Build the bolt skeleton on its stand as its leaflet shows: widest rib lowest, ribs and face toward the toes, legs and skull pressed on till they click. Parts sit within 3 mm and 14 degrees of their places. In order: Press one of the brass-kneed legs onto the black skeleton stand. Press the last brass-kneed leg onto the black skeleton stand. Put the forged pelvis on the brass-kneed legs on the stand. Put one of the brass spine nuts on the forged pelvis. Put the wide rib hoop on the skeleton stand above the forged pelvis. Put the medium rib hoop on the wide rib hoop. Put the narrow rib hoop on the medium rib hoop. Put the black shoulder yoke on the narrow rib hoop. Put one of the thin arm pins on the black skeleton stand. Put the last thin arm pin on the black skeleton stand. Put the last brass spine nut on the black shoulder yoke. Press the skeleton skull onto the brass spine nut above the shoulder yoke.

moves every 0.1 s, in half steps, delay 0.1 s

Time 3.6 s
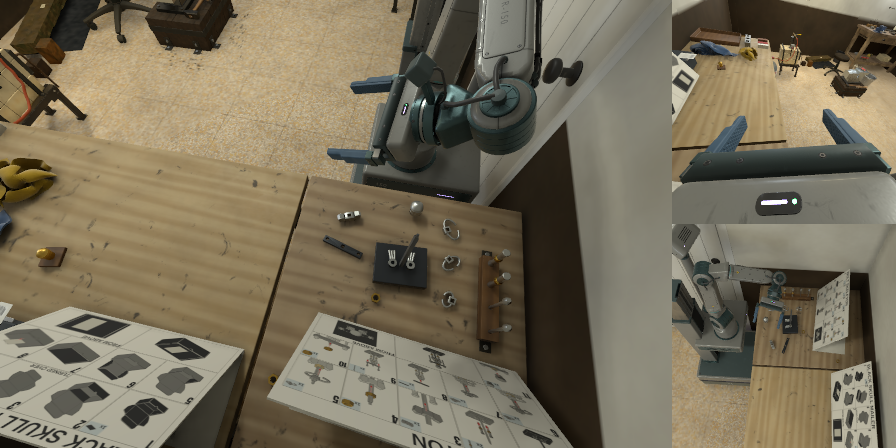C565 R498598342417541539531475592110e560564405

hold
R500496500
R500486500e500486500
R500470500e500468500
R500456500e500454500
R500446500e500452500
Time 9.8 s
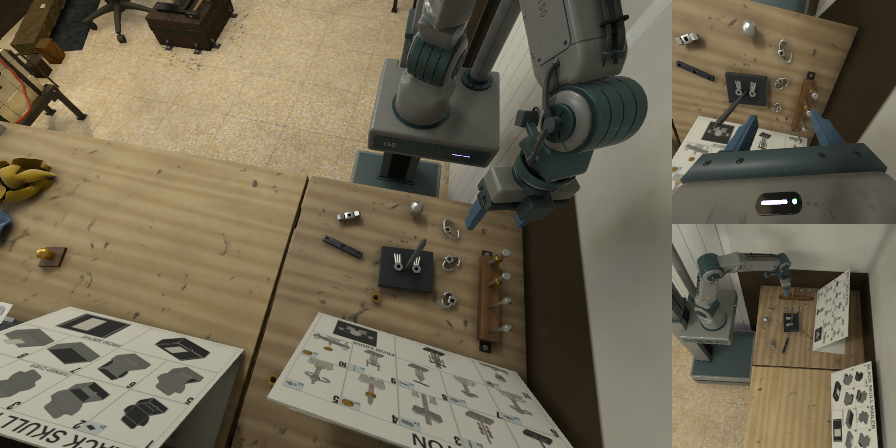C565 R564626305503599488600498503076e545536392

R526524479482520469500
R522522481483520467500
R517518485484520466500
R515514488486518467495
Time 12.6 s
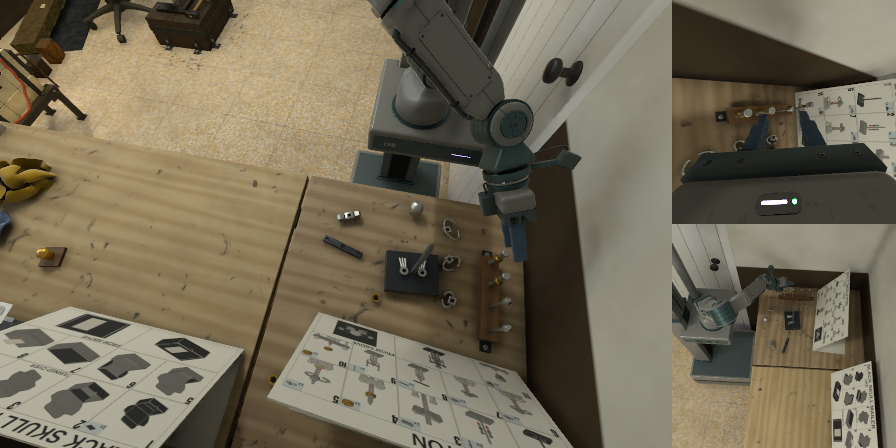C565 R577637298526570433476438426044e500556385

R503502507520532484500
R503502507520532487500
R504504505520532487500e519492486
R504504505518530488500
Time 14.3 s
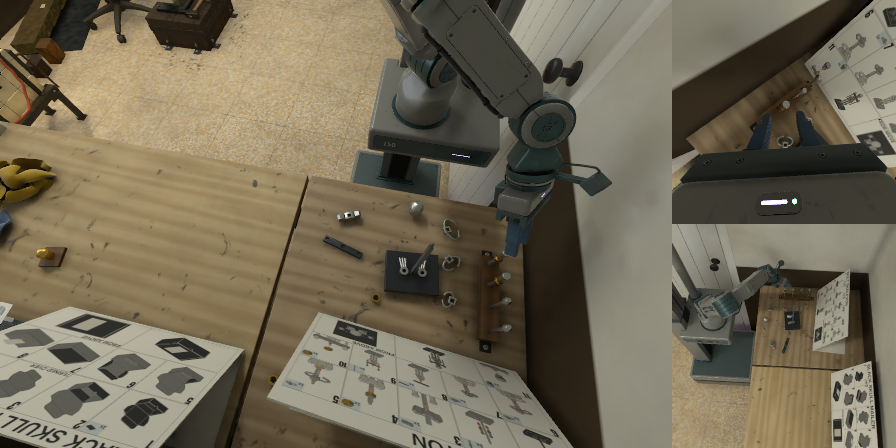C565 R579639301513585449426473438035e508552380

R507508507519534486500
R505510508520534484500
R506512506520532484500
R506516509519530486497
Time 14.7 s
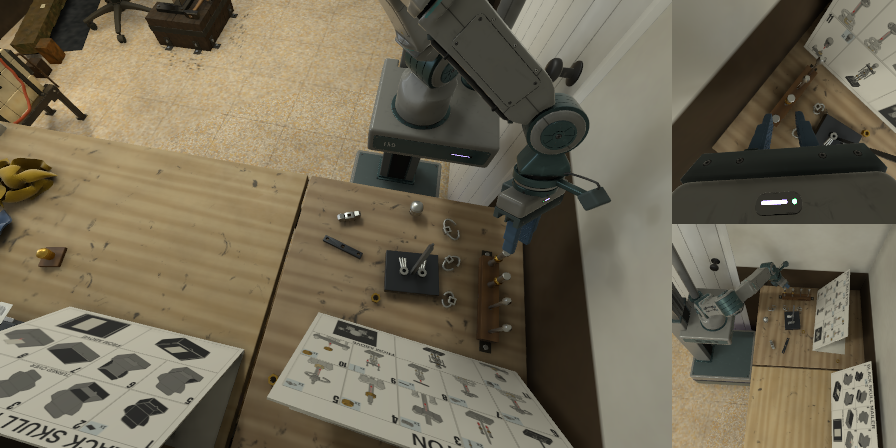C565 R580641302511590457411489455032e509554376

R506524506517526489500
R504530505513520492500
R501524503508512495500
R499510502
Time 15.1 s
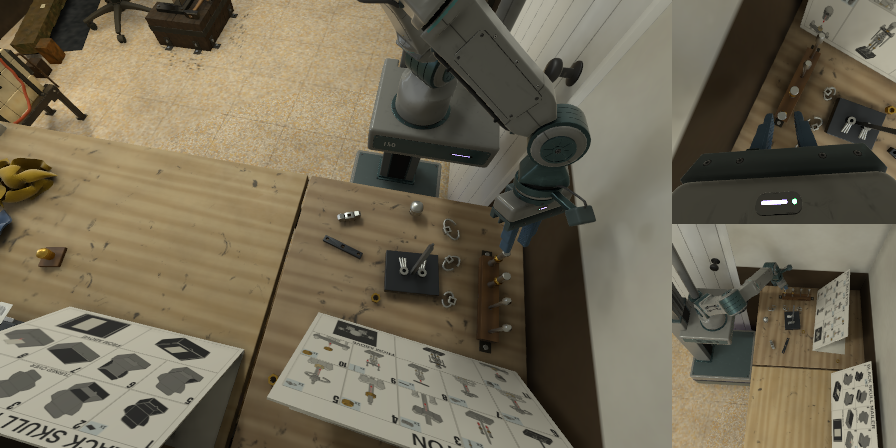C565 R581646304511593465405500470029e511555373

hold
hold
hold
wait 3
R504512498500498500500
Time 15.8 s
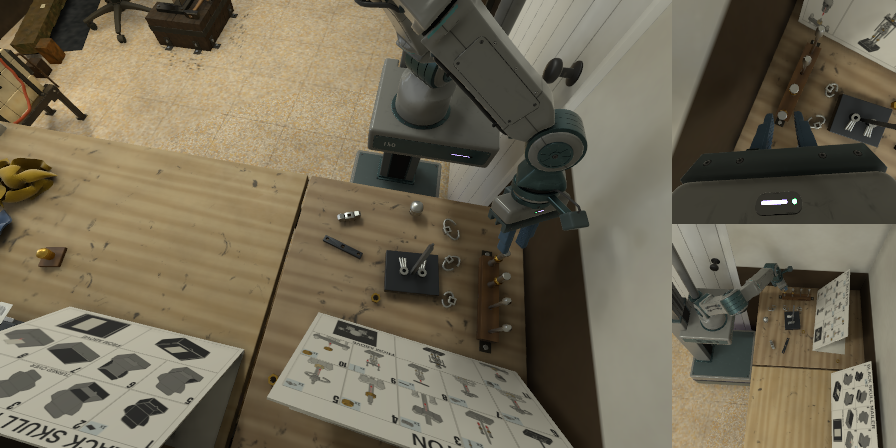C565 R581647304511593465404500470029e511555373

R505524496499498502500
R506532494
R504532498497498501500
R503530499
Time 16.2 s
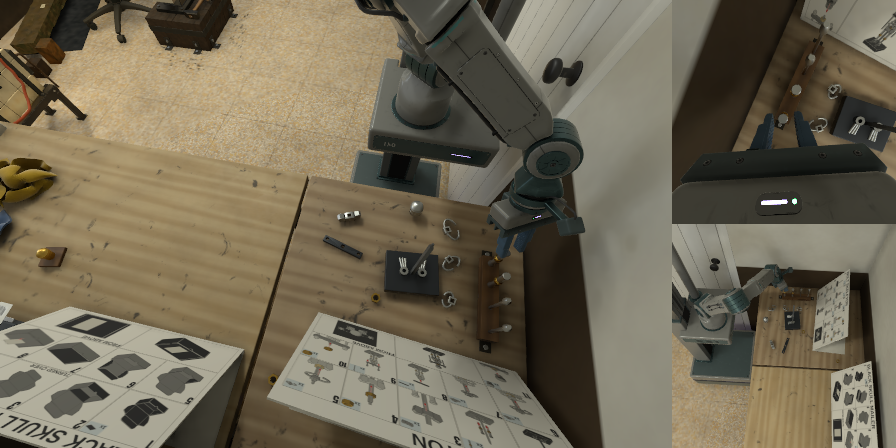C565 R582652303511593464405499469029e513556369

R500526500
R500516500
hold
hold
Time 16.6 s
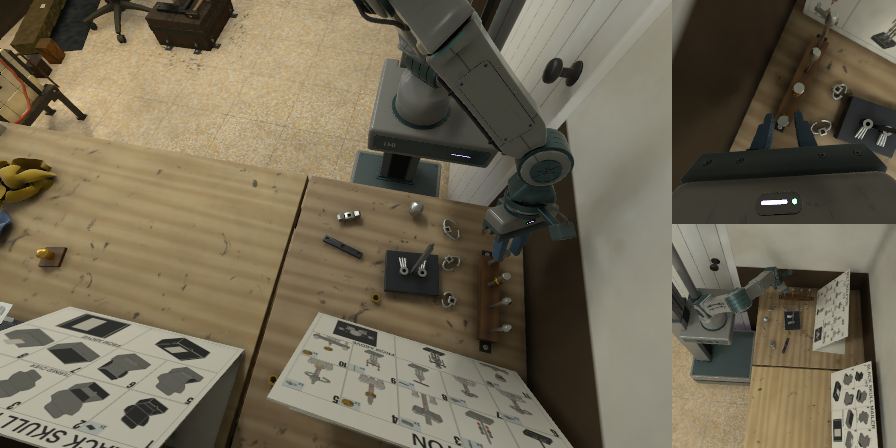C565 R582656303511593464405499469029e513557368

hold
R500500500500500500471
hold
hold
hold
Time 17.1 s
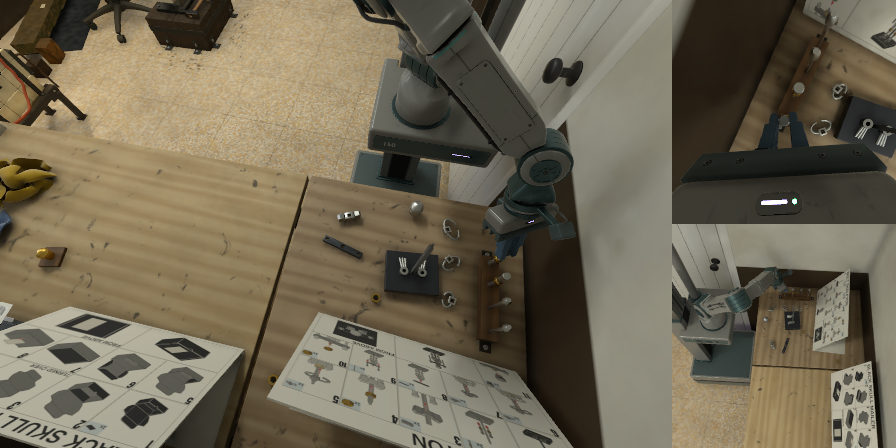C565 R582656303511593464405499469015e513557368

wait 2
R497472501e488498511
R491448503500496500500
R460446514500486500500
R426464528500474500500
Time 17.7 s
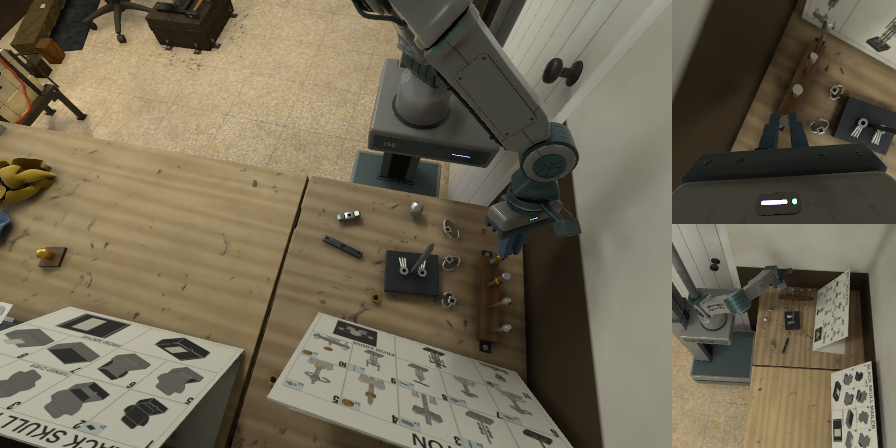C565 R580649303512593464406499467015e509556373

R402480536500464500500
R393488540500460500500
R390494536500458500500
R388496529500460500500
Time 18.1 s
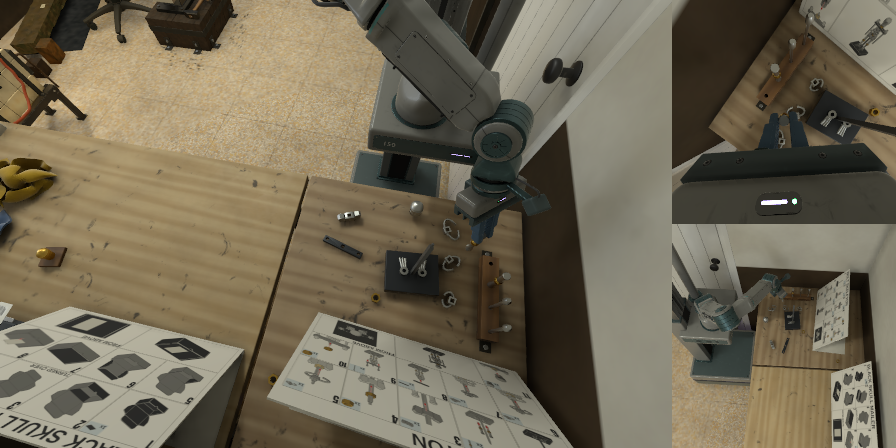C565 R561645311519593468416499445015e487566389

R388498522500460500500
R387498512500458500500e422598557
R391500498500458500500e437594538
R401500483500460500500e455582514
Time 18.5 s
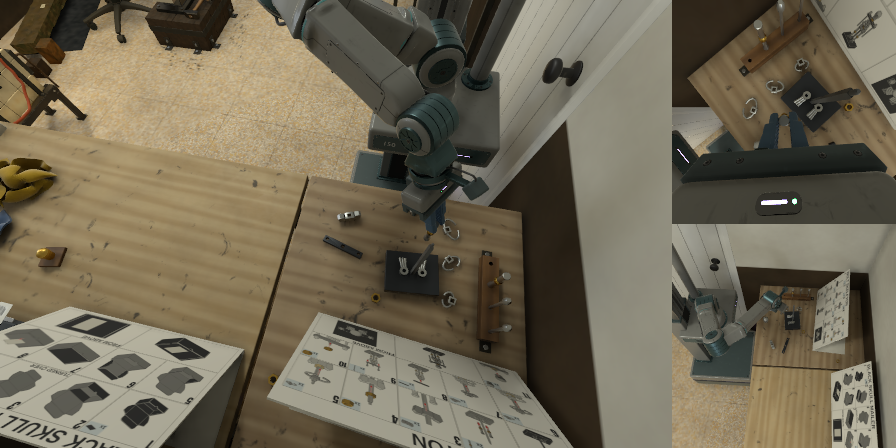C565 R539645315528593475435499424015e470584402

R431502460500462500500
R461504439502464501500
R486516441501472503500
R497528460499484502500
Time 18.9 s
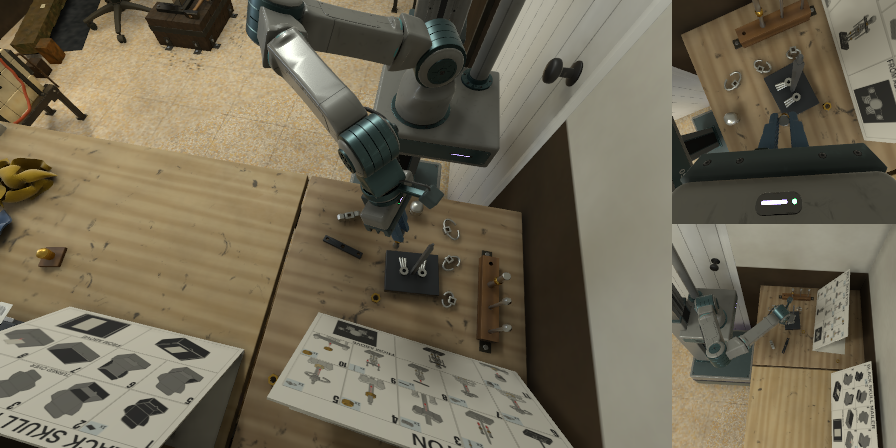C565 R526645307533593484457500410015e468594394

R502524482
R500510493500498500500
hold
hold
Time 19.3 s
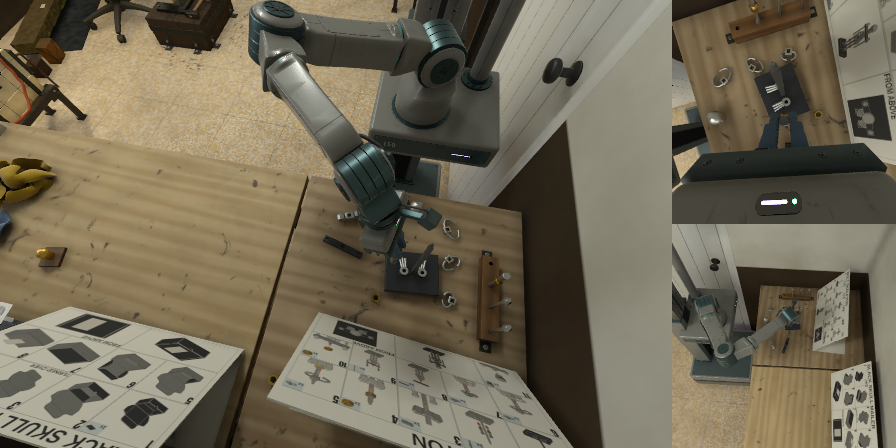C565 R526649303534593485461499408015e468596391

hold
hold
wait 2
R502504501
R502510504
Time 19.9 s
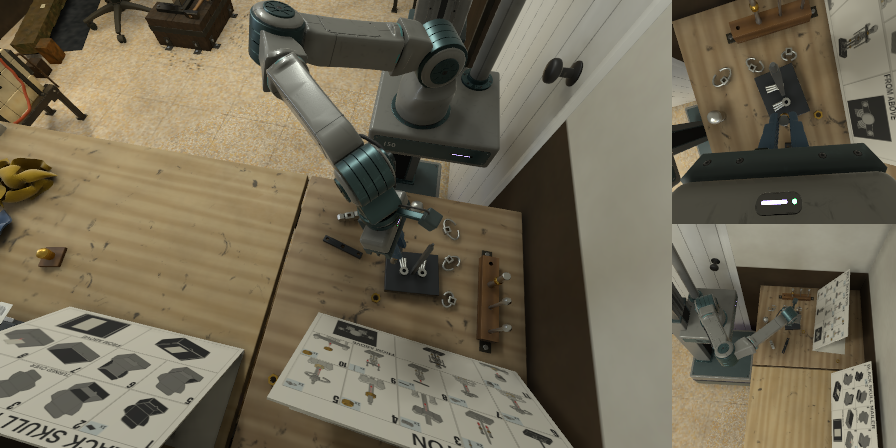C565 R526649303534593485461499408015e468596391

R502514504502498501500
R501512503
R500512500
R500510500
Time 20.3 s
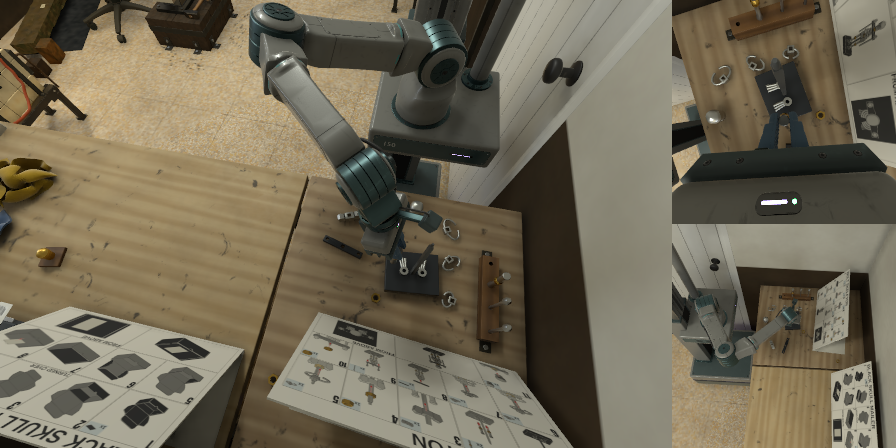C565 R526652304533593486462500407015e468597391

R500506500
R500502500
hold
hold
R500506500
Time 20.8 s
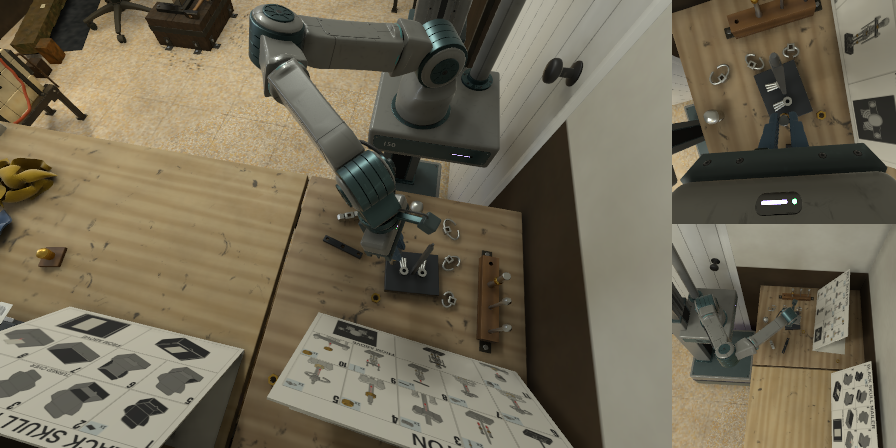C565 R526653304533593486462499407015e468598391

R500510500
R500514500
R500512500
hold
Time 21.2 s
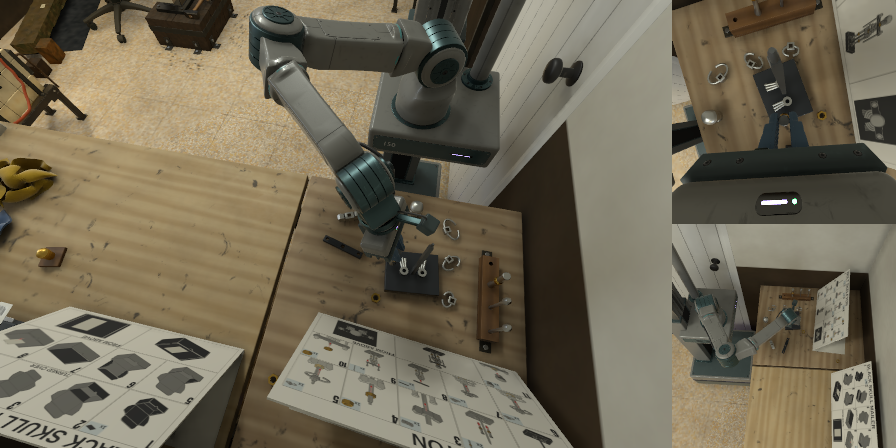C565 R526654304533593485462499407015e467598391

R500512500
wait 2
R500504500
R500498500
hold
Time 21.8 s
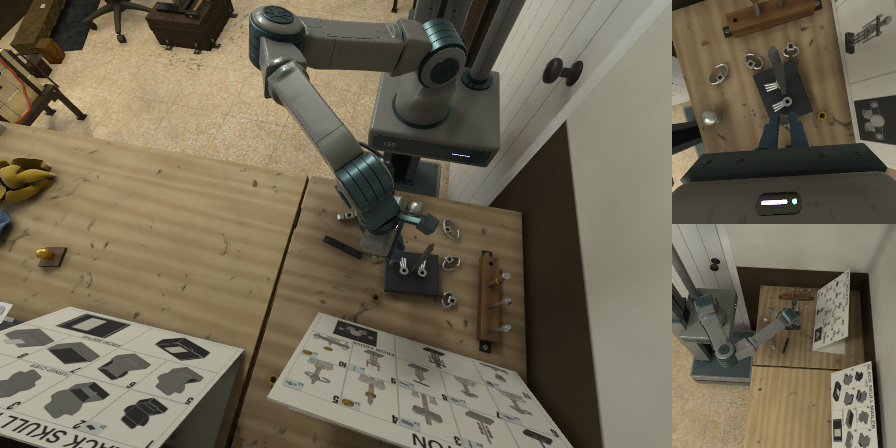C565 R526654303534593486462499407015e467598391

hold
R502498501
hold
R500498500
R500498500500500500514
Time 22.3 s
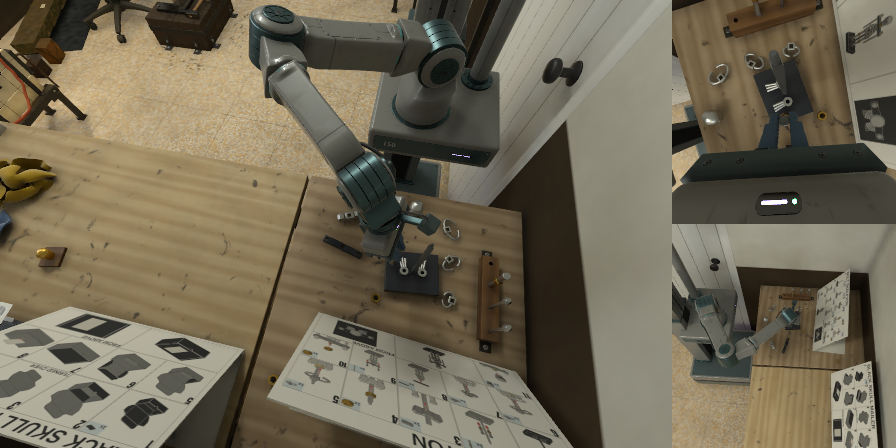C565 R527654304533593486462499407015e468598390

R500500500500500500507
R500500500
hold
hold
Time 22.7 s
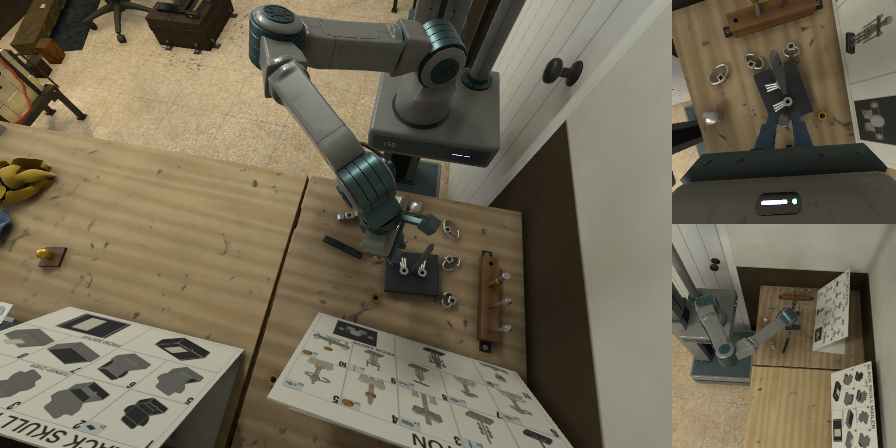C565 R526654303533593486462499407022e468598390

hold
hold
hold
hold
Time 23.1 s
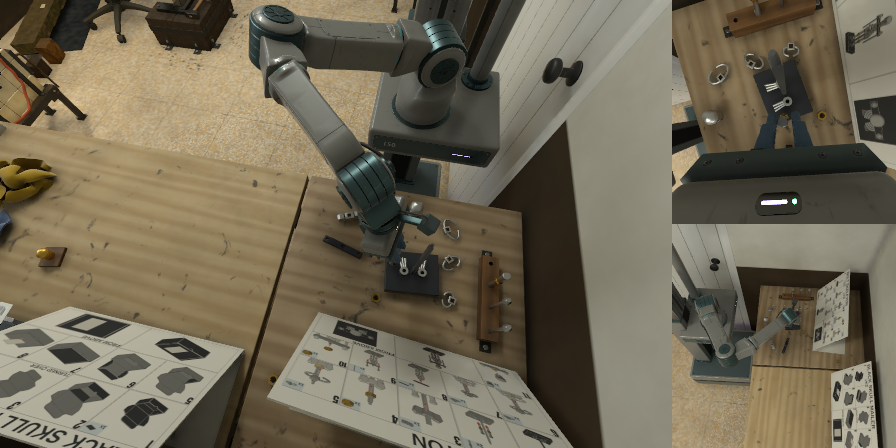C565 R526654304533593486462499407022e468598390

hold
hold
hold
hold
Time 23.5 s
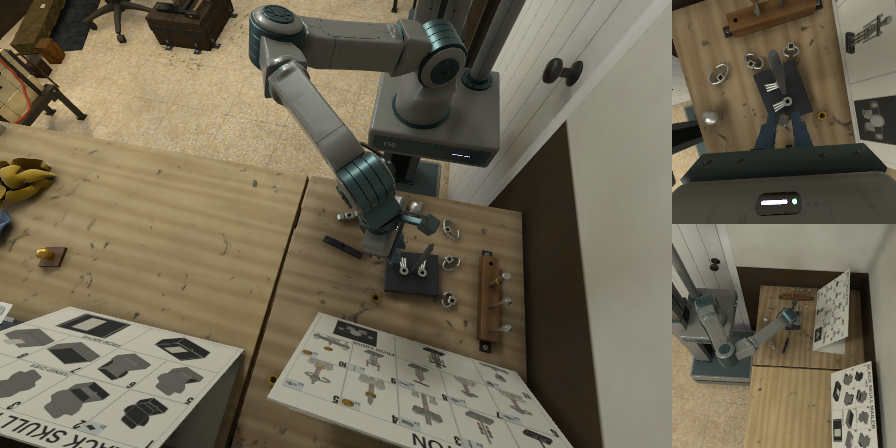C565 R526654304533593486462499407022e468598390

hold
hold
hold
R500500500500500500478
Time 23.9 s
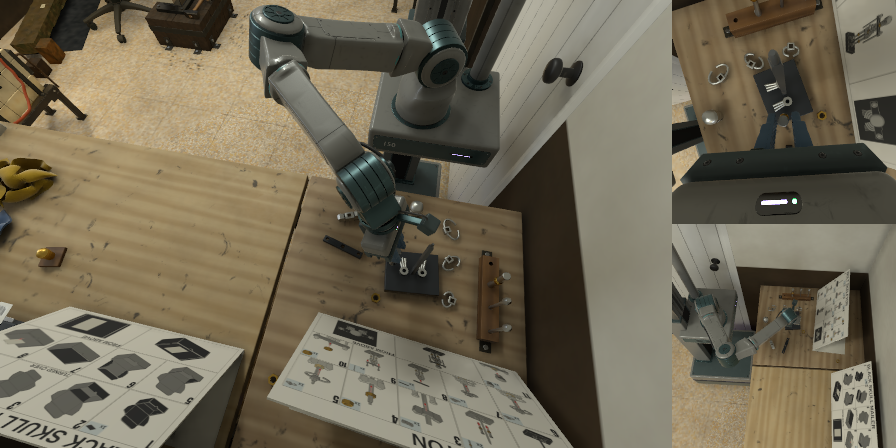C565 R526654304533593486462499407022e468598390

hold
hold
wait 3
R502480501
R504464498
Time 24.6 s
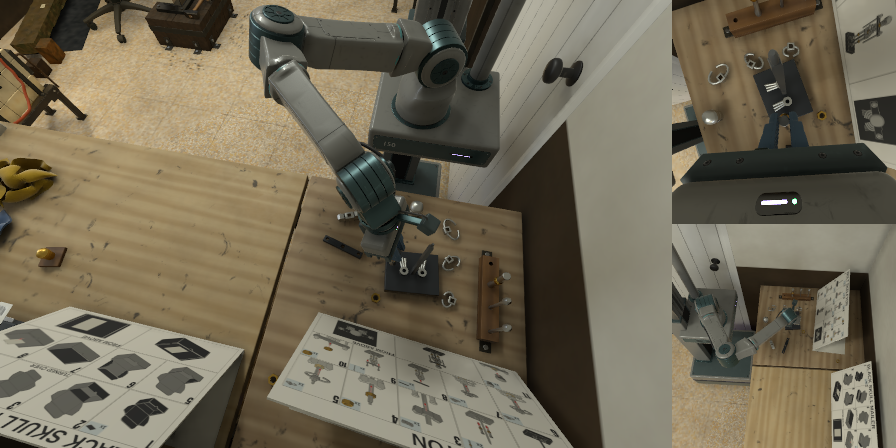C565 R526654304533593486462499407015e468598391

R515462488
R528476480499500502500
R531492478
R526504481e508502477
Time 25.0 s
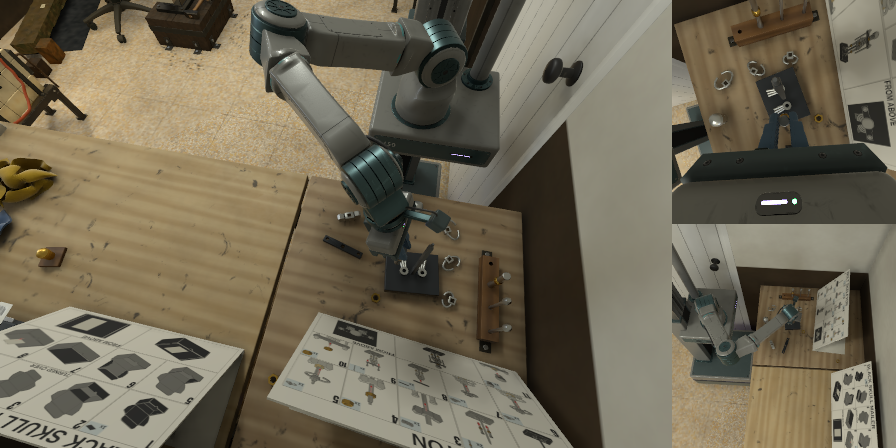C565 R530647301533593486462499407015e470594387

R514508490e503508485
Re499504497
hold
hold
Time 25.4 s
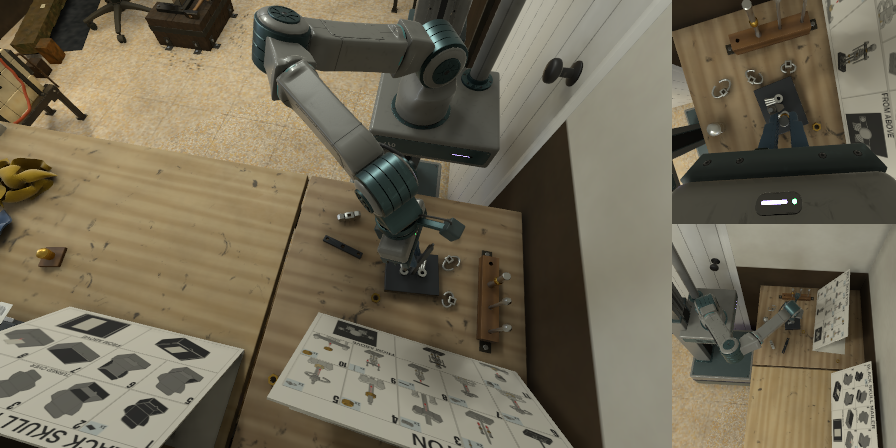C565 R533648299533593485462499407015e471595385

hold
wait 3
R501506498
R501512498498498499500
R500516500
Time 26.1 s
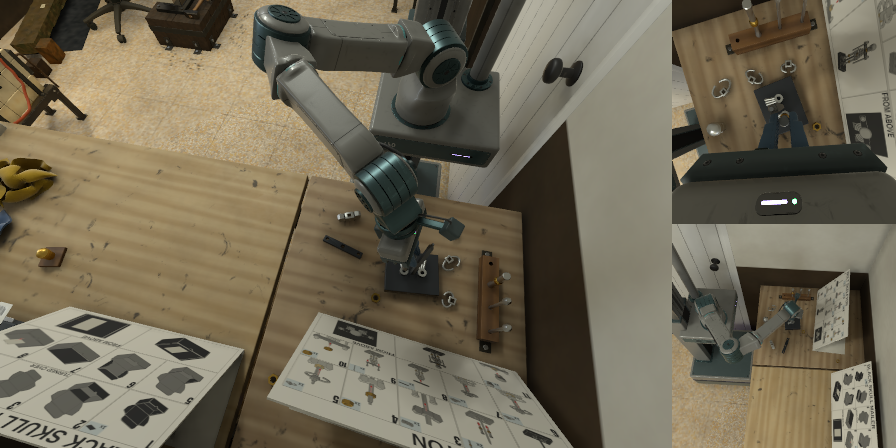C565 R533649299533593485462499407015e471595384

R499514502
hold
hold
hold
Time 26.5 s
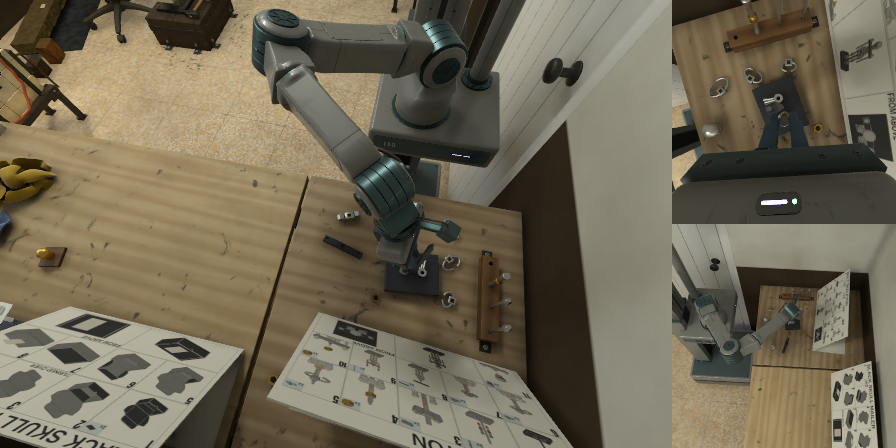C565 R533652299533593485463498407015e470596385

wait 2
R500504500
R500510500
R500514500
R500514500
